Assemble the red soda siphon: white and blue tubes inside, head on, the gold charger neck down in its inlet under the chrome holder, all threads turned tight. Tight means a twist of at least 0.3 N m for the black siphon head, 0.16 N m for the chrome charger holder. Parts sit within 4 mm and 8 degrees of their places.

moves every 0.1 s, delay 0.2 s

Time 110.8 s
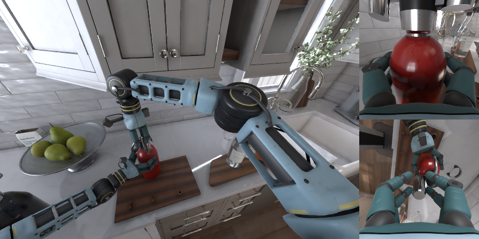C537 R461585331500600500445500583022t518481631i519519631m481521631r481479631e534536308 L461625343564500577577500436088t519550632i519445631m481442631r481553632e389591243

R502499499t500505498i500490495m500472487r500528487 Li502546495m502543499r502460497
R502499499500502500500t500499501i500499500m500480492r500520492 Li502546495m502543499r502460497
R501499501500514500500t500493503i500508504m500489497r500511497e496498498 Li502546495m502543499r502460497
R500500504500530500500t500488504i500516506m500498500r500502500 Li502546495m502543499r502460497
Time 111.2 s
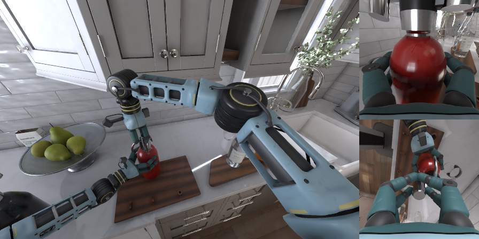C537 R461585331500600500445500584000t518492626i519503624m481520630r481480630e534536308 L461625343564500577577500436088t519550632i519445631m481442631r481553632e389591242

R499500507500550500500t500492503i500511504m500494499r500505499 Li502546495m502543499r502460497
R500500510500565500500t500502499i500499499m500486495r500513495 Li502546495m502543499r502460497
R502500511501575500500t500511496i500485493m500477491r500523491 Li502546495m502543499r502460497
R504500512501579500500t500516493i500478489m500471486r500529486e495494496 Li502546495m502543499r502460497
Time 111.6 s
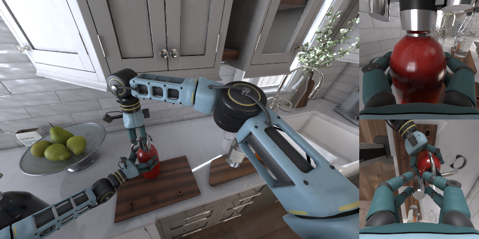C537 R460585333500600500477500597017t518482630i519515629m481521631r481479631e533535308 L461625343564500577577500436088t519550632i519445631m481442631r481553632e389591243

R507499511501581500500t500511495i500484491 Li502546495m502543499r502460497
R509499509500581500500t500502499i500496498m500477490r500523490 Li502546495m502543499r502460497
R511499507500581500500t500496502i500506503m500486495r500514495 Li502546495m502543499r502460497
R513499505500581500500t500489504i500515506m500497499r500504499 Li502546495m502543499r502460497
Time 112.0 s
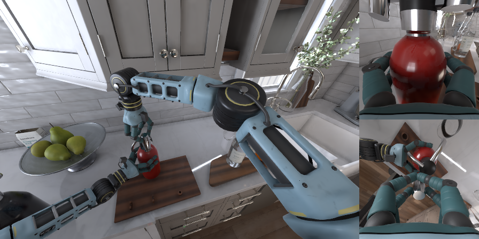C537 R461585337500600500558500582000t518492626i519503624m481519630r481480630e532534306 L461625343564500577577500436088t519550632i519445631m481442631r481553632e390591243

R514499502500581500500i500515505m500498499r500502499 Li502546495m502543499r502460497
R515499500500582500500t500497501i500505502m500491497r500509497 Li502546495m502543499r502460497
R514500497500582500500t500507497i500491496m500482493r500518493e512486497 Li502546495m502543499r502460497
R513500494500581500500t500515493i500478489m500472487r500528487 Li502546495m502543499r502460497
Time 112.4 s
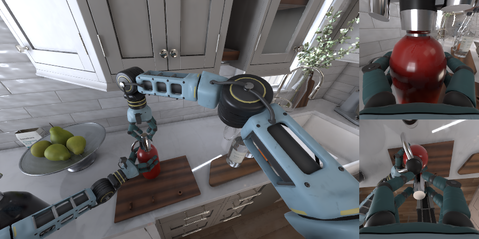C537 R465585339500600500600500507017t518482630i519515629m481521631r481479631e534531306 L461625343564500577577500436088t519550632i519445631m481442631r481553632e389591242

R512499492500581500500t500517492i500476486m500467483r500533483 Li502546495m502543499r502460497
R510499490500581500500t500510496i500485492m500469485r500530485 Li502546495m502543499r502460497
R508499488500582500500t500501500i500497499m500477490r500523490 Li502546495m502543499r502460497
R505499487499582500500t500495502i500506503m500486495r500513495 Li502546495m502543499r502460497
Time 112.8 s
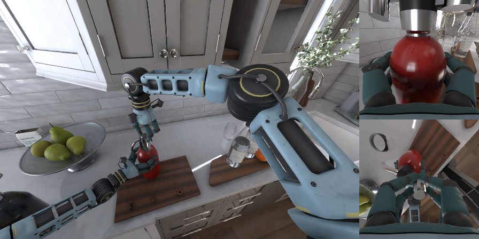C537 R468585337499600500569501427000t518492626i519503623m481520630r481481630e538527306 L460625343564500577577500436088t519550632i519445631m481442631r481553632e389591242

R503499486499582500500t500489504i500515505m500496499r500503499e496483489 Li502546495m502543499r502460497
R500499487499582500500t500490504i500515506m500498500r500502500 Li502546495m502543499r502460497
R497500487500581500500t500498501i500504501m500489497r500511497 Li502546495m502543499r502460497
R495500489500579500500t500510496i500487495m500479492r500521492 Li502546495m502543499r502460497
